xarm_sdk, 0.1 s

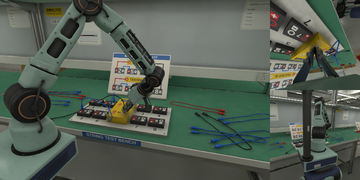R 428 -148 931, 26 59 -76, -92 40 0, 12. Base. Camera -297 -491 1357, 86 35 -37, 37 -93 -1
arm.set_servo_cartesian([427.7, -147.9, 931.5, -179.9, 40.3, -113.4])
arm.set_gripper_position(74)
base.move(0.0, 0.0, 0.0)

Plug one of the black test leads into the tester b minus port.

arm.set_servo_cartesian([427.5, -148.3, 933.1, -179.9, 40.4, -113.4])
arm.set_gripper_position(40)
